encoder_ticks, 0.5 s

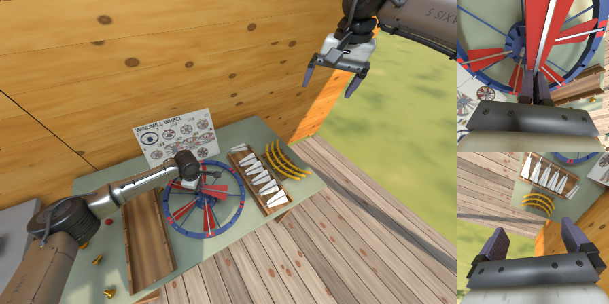R joints 128 30 -123 64 -57 96 -121, 616 -287 606, 0 -1 -100, 55 83 -1, 94. L joints 68 28 -84 86 73 -83 133, 554 116 191, -2 -4 -100, -97 25 1, 6. Torso joints 483. Base. Head -3 52. Camera 236 -4 820, 62 -4 -78, -6 -100 0
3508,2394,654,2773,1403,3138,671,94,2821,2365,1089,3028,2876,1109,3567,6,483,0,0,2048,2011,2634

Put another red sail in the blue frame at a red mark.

3507,2394,654,2774,1403,3137,672,94,2761,2249,1051,2866,2835,1200,3477,0,483,0,0,2048,2011,2634
